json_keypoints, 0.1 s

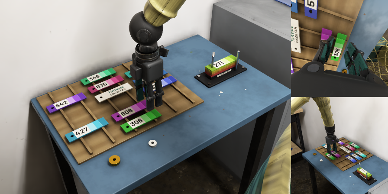R 668 -344 871, 0 0 -100, -98 21 0, 43. Base. Camera 133 187 1500, 55 -53 -64, -71 -70 -3
{"arm": {"points": [669.0, -343.5, 991.3, 699.3, -350.6, 871.1, 637.4, -337.1, 871.4]}, "base": [0.0, 0.0, 0.000]}

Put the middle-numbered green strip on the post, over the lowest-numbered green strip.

{"arm": {"points": [670.8, -316.7, 971.9, 701.4, -323.0, 851.8, 639.4, -309.6, 852.1]}}
